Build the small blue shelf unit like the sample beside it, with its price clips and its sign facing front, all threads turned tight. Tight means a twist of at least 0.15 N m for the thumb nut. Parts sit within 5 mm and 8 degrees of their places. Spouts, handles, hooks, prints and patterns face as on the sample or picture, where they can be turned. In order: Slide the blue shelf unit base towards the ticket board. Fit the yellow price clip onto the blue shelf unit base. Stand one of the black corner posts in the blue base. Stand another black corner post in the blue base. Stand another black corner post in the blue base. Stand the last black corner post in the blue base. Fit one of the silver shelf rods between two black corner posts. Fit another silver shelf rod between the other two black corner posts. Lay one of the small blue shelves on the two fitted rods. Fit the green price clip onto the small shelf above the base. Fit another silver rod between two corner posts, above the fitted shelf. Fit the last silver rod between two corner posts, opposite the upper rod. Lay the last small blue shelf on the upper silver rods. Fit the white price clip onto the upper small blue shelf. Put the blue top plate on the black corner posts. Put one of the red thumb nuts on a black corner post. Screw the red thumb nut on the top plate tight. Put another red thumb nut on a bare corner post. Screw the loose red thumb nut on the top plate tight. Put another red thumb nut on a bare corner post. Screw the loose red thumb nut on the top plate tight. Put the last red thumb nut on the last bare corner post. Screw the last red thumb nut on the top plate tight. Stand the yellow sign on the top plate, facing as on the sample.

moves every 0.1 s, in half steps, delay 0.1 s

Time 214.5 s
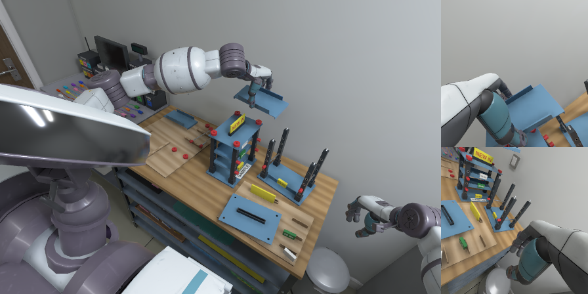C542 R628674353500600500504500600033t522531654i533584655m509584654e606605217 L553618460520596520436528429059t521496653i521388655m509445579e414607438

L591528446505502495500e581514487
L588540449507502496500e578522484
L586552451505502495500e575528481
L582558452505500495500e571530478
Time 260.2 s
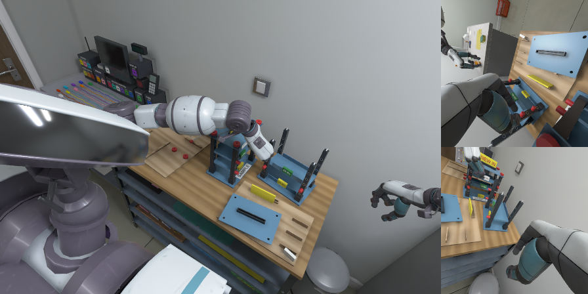C542 R654672366499600501479499598016t522532653i523584655m509554592e614598242 L554662429523574564430468563000t522455651i525430653m509446589e418633434

L473392500498500500500m500500502e489438512
L464394504496498499500i500499500
L449406515494498499500
L440416529494500499500
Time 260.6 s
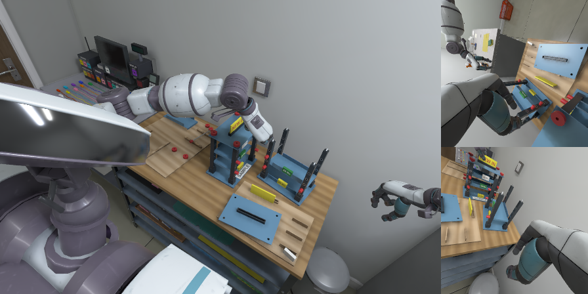C542 R654672366499600501479499598016t522532653i523584655m509554592e614598242 L548640429524574562429469564010t521463653i523420655m509446593e415621437

L426434542492500498500
L418450552490498498500
L413468561490498498500
L412482565489500495500e407502492
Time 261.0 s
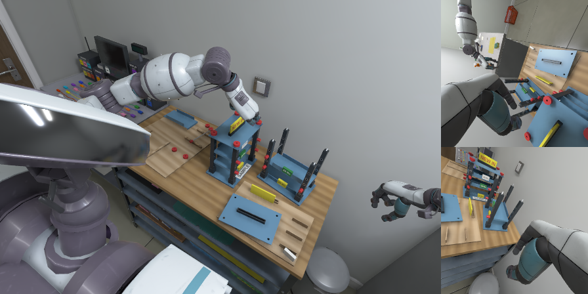C542 R654672366499600501479499598016t522532653i523584655m509554592e614598242 L533625436525577559428474565010t521463653i523420655m509446593e401616437

L412496567489500495500e406506488
L411504569489498495500e411510485
L414514568488498497500
L415518570490498498500
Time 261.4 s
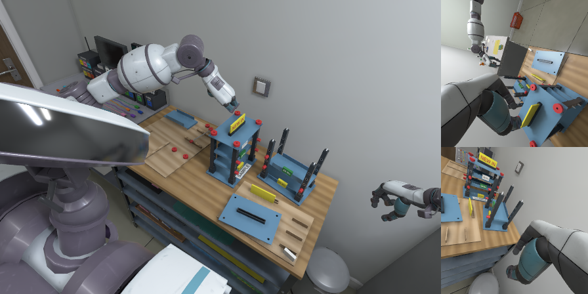C542 R654672366499600501479499598016t522532653i523584655m509554592e614598242 L514623450528581552428482566010t521463653i523420655m509446593e382617435

L418522569491500496500
L418530569491500496500
L422538570490498498500e438514477
L426544569490498498500e446512477
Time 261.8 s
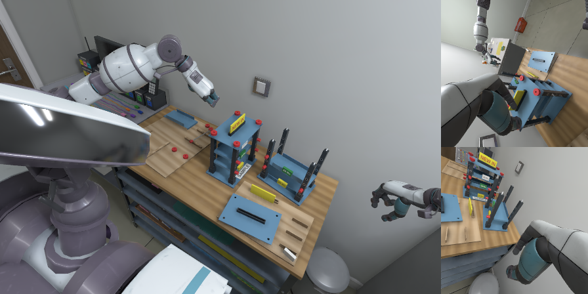C542 R654672366499600501479499598016t522532653i523584655m509554592e614598242 L496628464530583546427489567010t521463653i523420655m509446593e366622430

L431554566490498498500e454518479
L436564561492500498500e462522479
L445578557492500498500e471526483
L456580553495498497500e479524485
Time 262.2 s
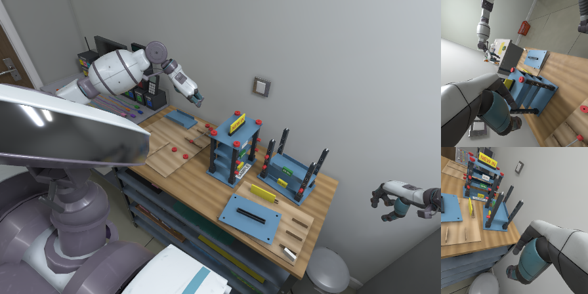C542 R654672366499600501479499598016t522532653i523584655m509554592e614598242 L481640478532586540426495568010t521463653i523420655m509446593e356626425

L468594546496498499500e489532487
L479596538498500500500e496532489
L491604531e502534492
L498606526
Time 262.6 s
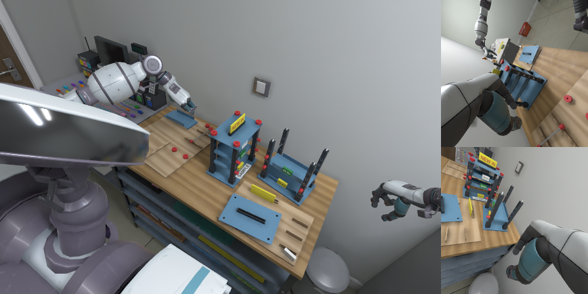C542 R654672366499600501479499598016t522532653i523584655m509554592e614598242 L473658488533587537426499567010t521463653i523420655m509446593e353632423

L501608523500500500500
L500604525
L501606523e518536494
L501604521500498500500e517534496
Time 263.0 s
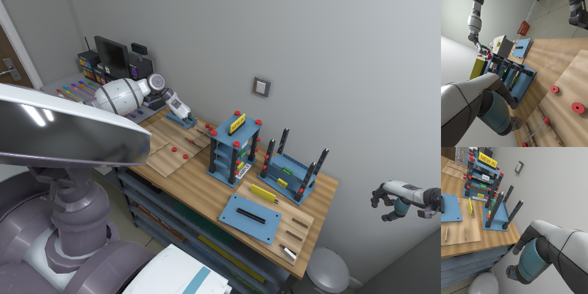C542 R654672366499600501479499598016t522532653i523584655m509554592e614598242 L473681494534587537426500568010t521463653i523420655m509446593e356641421

L501588515e515530495
L501574506
L499536504
L498514500
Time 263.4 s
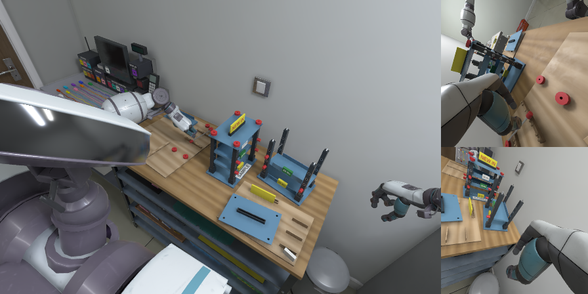C542 R654672367499600501479499598016t522532653i523584655m509554592e614598242 L473701497534587537426500567010t521463653i523420655m509446593e359648420

L500500500
hold
hold
hold
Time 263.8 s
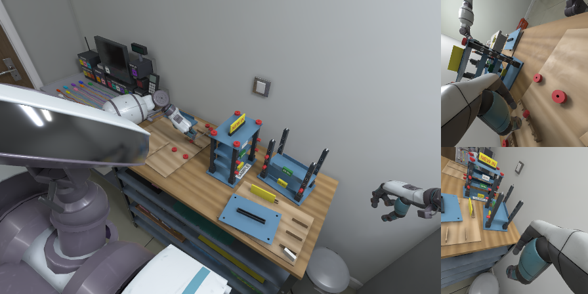C542 R654672366499600501479499598016t522532653i523584655m509554592e614598242 L473702498533587537426500567010t521463653i523420655m509446593e360648420

hold
hold
L500516498
L503534497
L503538497
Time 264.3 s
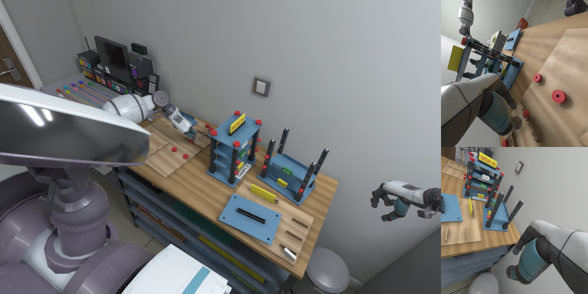C542 R654672366499600501479499598016t522532653i523584655m509554592e614598242 L473703497533587537426500567010t521463653i523420655m509446593e360649420

L500528500
L498524500
L498524500
L500514500
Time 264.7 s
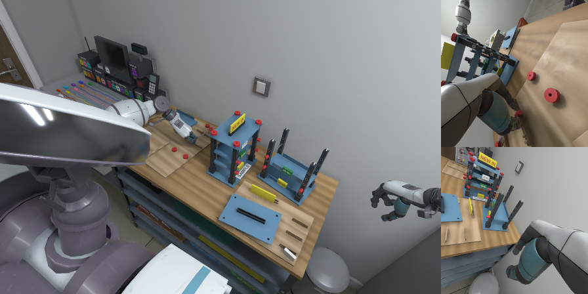C542 R654672366499600501479499598016t522532653i523584655m509554592e614598242 L473711497533587537426500567010t521463653i523420655m509446593e361652419

hold
hold
L502502500t501500500
hold
hold
Lt501499500
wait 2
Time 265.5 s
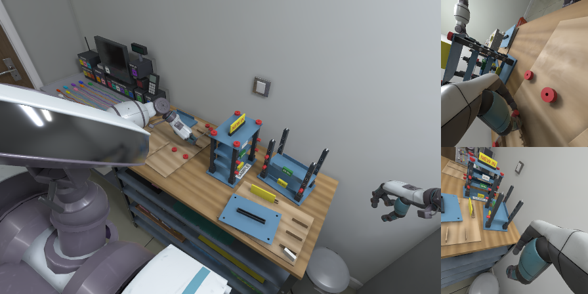C542 R654672366499600501479499598016t522532653i523584655m509554592e614598242 L473712497533587537426500567010t521464653i523420655m509446593e361653419

Li500504500
Lt500499500i500505500
Li500505500
Li501506500
Li501506500
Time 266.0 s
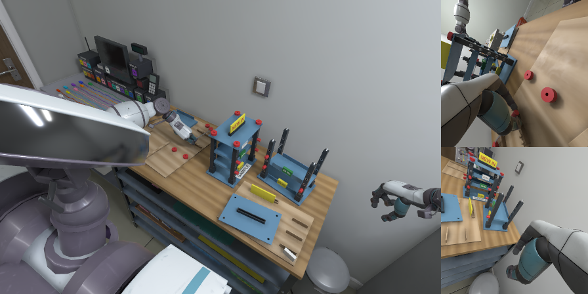C542 R654672366499600501479499598016t522532653i523584655m509554592e614598242 L473712497533587537426500567008t521464653i524425655m509446593e361653419

Li501506500
hold
Lt501495499i501504499m500500499
Lt501489498i501508497m500500496
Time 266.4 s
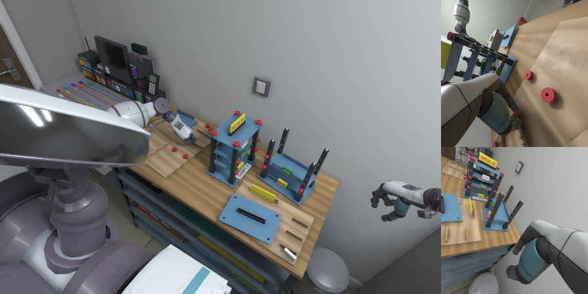C542 R654672366499600501479499598016t522532653i523584655m509554592e614598242 L473712497533587537426500567006t521464654i524430656m509446593e361653419

Lt502484496i502513495m500501496
Lt502484496i502513495m500500496
L502504500t501483495i502514495m500500496
Lm500500496
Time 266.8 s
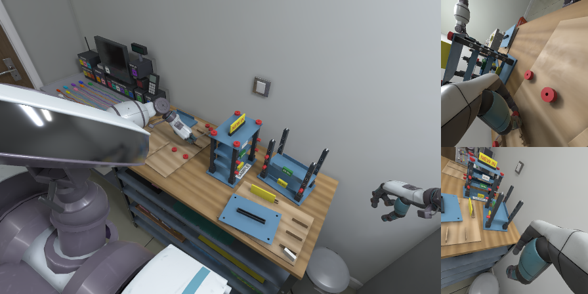C542 R654672366499600501479499598016t522532653i523584655m509554592e614598242 L473712497533587537425500567003t521463654i525432654m509446589e361653419

Li502512496m500500496
L502498500m500500496
L502488500
L502474500m500500496
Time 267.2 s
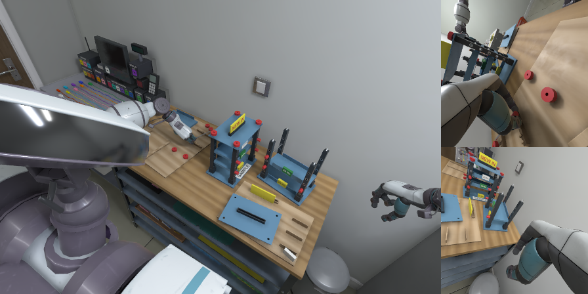C542 R654672366499600501479499598016t522532653i523584655m509554592e614598242 L473712497533587537425500567003t521462653i525433655m509446584e361653419

L502460500e494480507
L500464500e494480507
L498482500t503485496i502513495m500499498
hold
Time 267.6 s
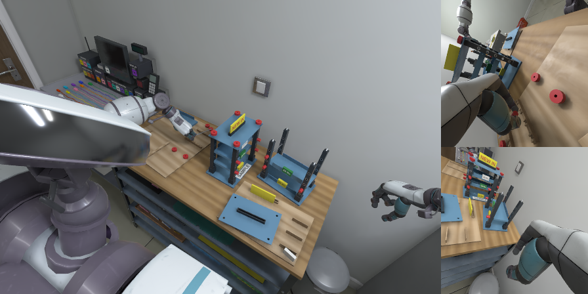C542 R654672366499600501479499598016t522532653i523584655m509554592e614598242 L473705497533587537426500567002t520461653i525432655m509446581e360649420

hold
hold
hold
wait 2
L500494500t503480494i503517493m500499499
